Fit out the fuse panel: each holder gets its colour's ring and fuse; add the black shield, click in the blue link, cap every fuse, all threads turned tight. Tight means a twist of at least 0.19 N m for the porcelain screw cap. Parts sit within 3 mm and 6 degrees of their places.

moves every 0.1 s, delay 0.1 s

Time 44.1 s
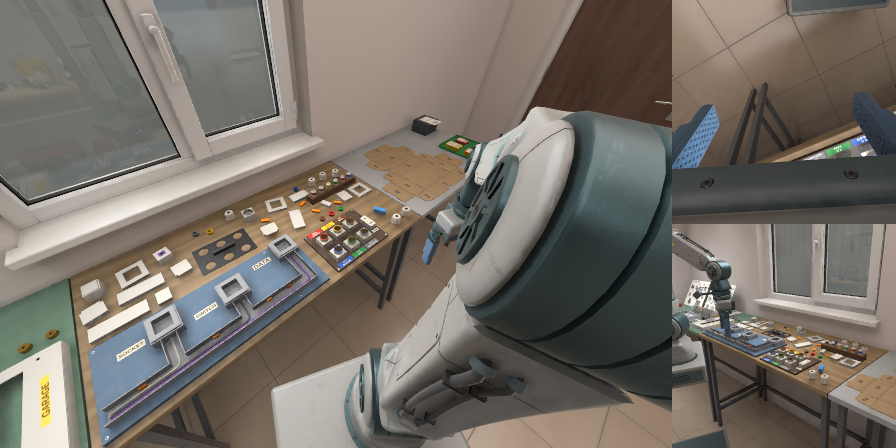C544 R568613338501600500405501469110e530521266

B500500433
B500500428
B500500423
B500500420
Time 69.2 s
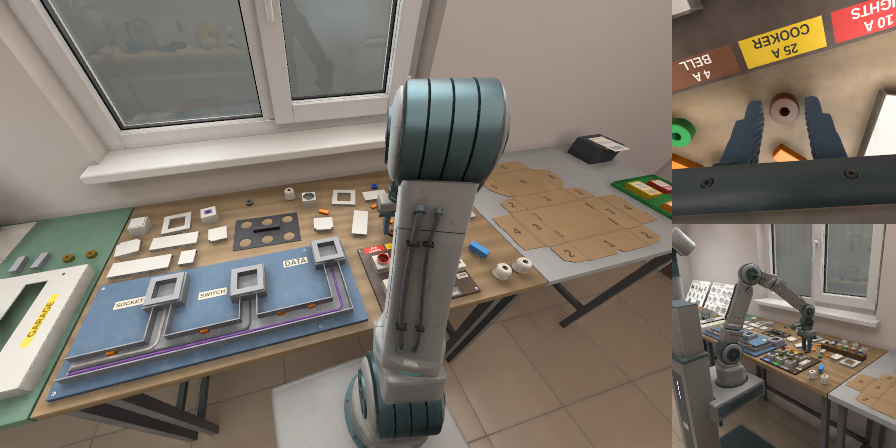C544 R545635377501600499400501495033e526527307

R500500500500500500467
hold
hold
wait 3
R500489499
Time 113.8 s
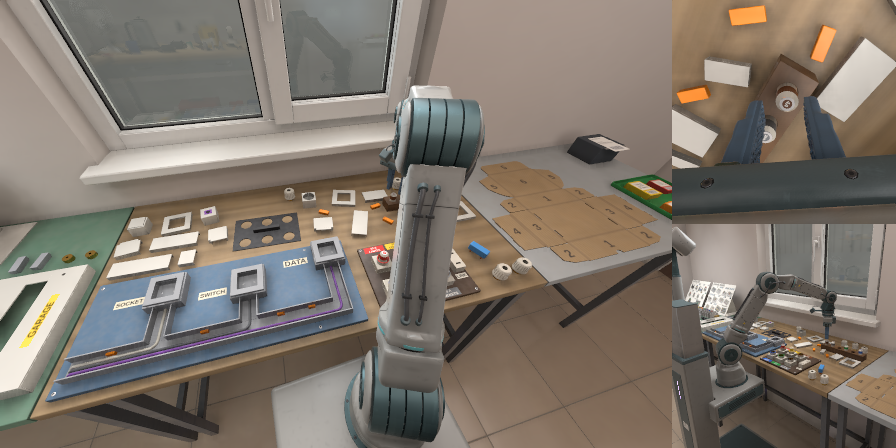C544 R550619409500600499424501565031e534537326

hold
R500500500
hold
R500505500
R500513500
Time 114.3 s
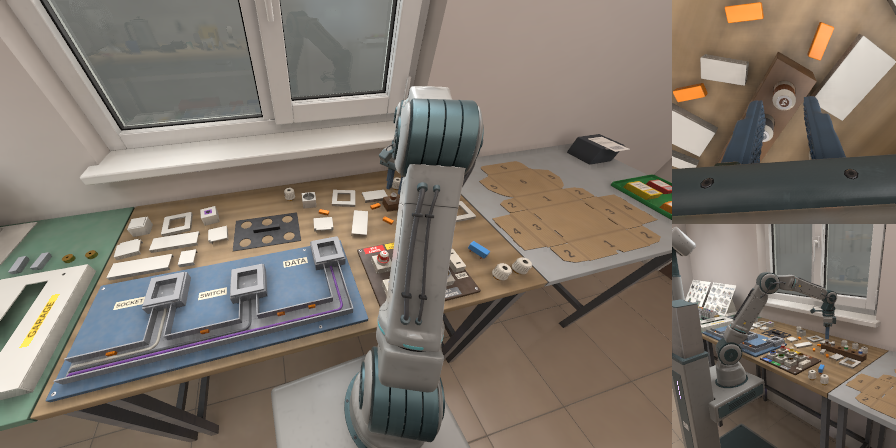C544 R550619410500600500424500565031e534538327

R500518500
R500516500
R500510500
hold
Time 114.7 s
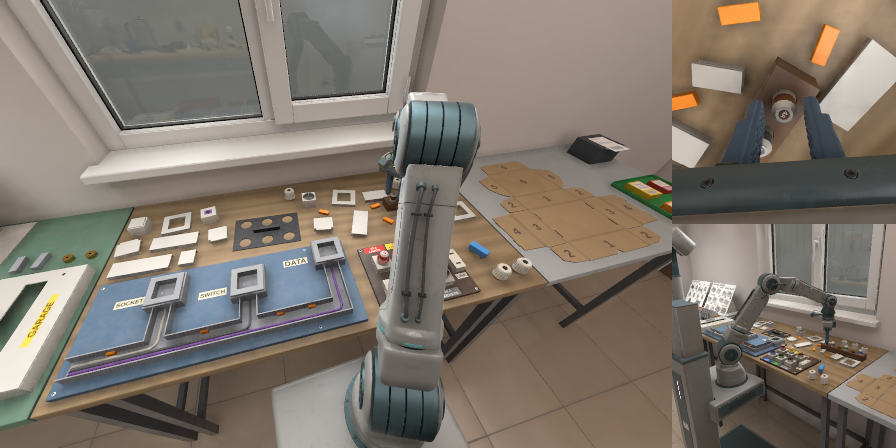C544 R550626410500600500424500565031e534539328

hold
R500499500500500500469
hold
hold
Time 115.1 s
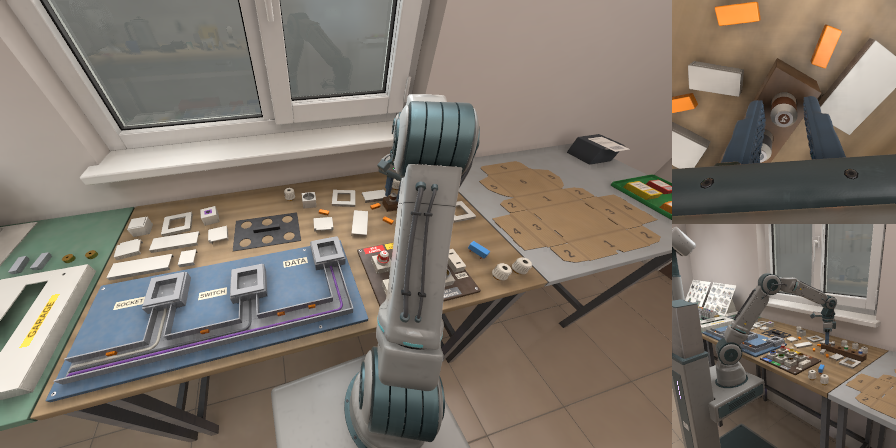C544 R550627410500600500424500565020e534539329

hold
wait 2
R500490500
R500479499
R501469494
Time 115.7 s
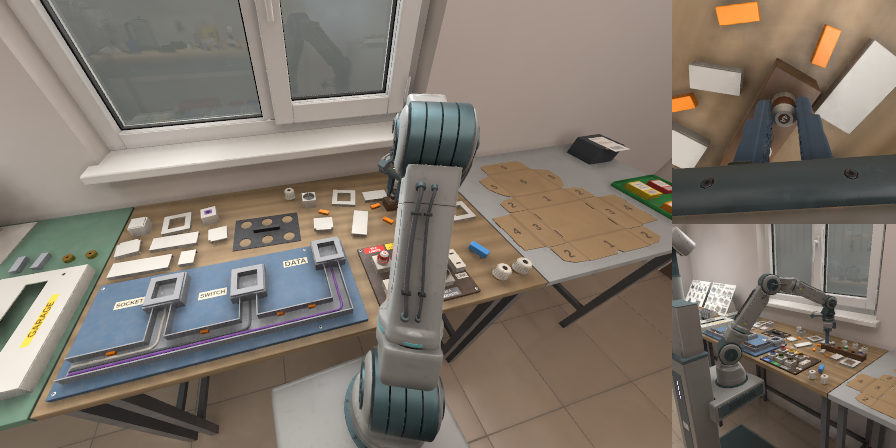C544 R550625410500600500424500565019e534539328

R503465488
R507470474
R511479460
R513488452
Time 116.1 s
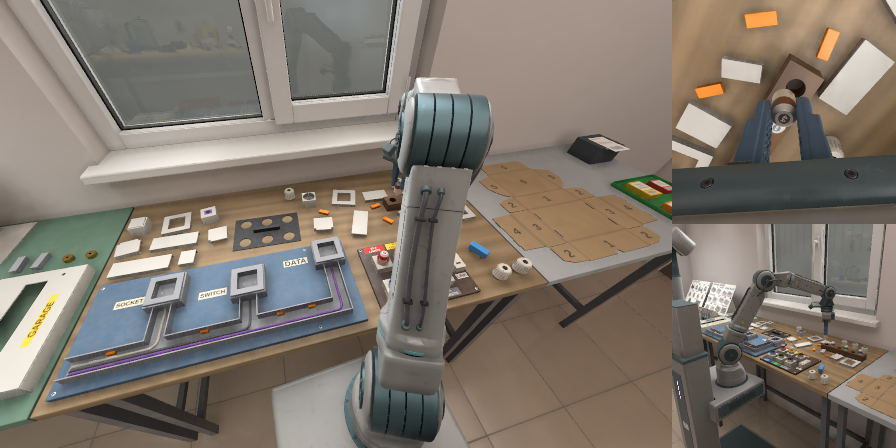C544 R551612404500600500424500565019e533533320

R513495449
R513499449
R513500449
R513501449
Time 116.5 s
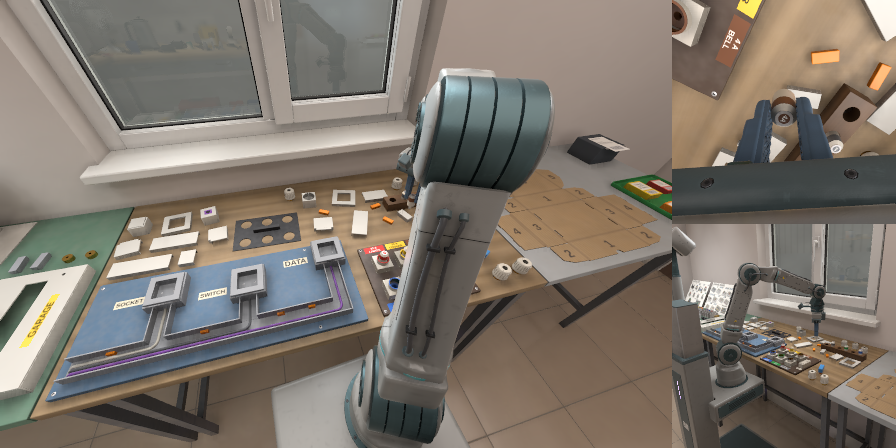C544 R557609382500600500424500565019e533525302

R512503450
R511507455
R510511463
R507514477
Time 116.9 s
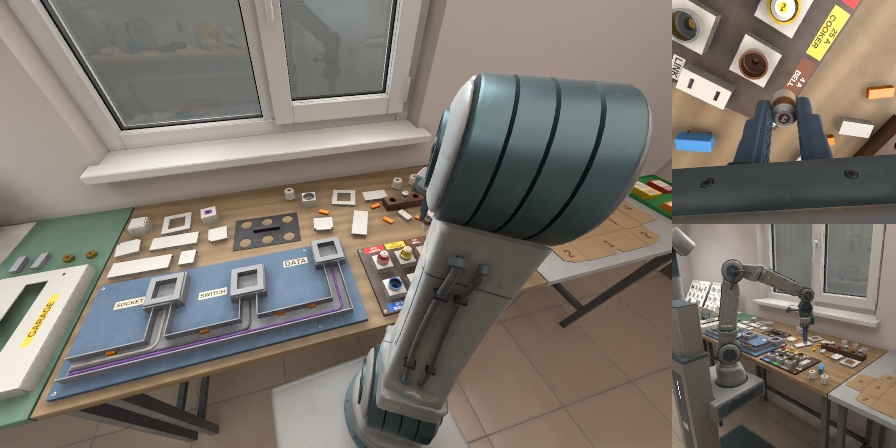C544 R562611361500600500424500565019e531521285

R503514489
R500509497
R500503499
hold
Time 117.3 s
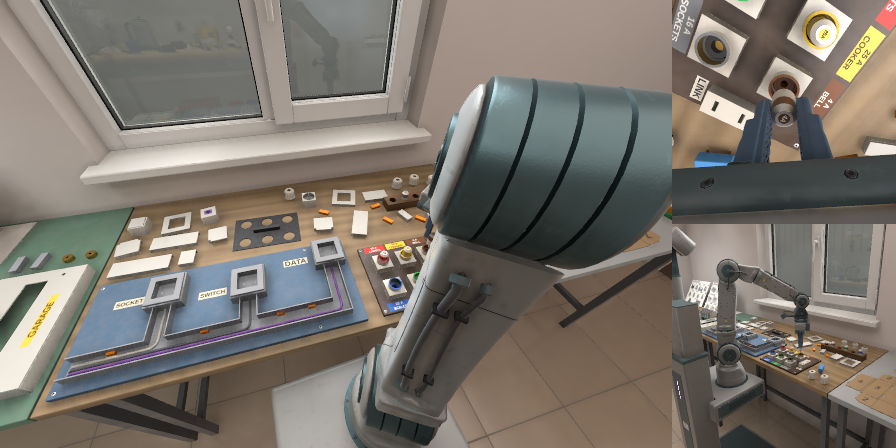C544 R564616354500600500424500565019e530521282

hold
R500502500
R500504500
R500508500
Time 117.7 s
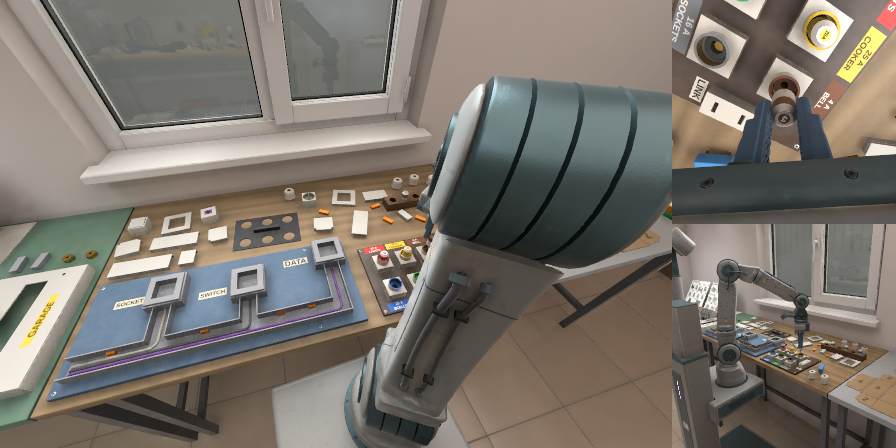C544 R564617354500600500424500565019e530521282

R500512500
R500514500
R500514500
R500516500
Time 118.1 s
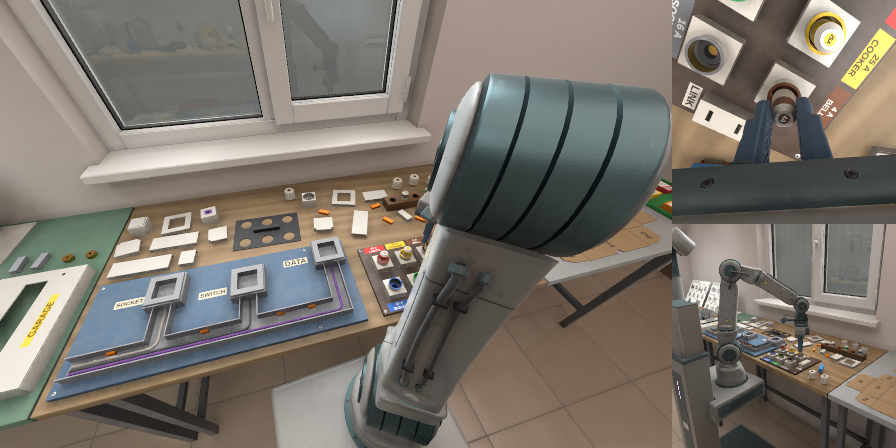C544 R564622354500600500424500565019e531521284

R500518500
R500516500
hold
R499506500
R499503500
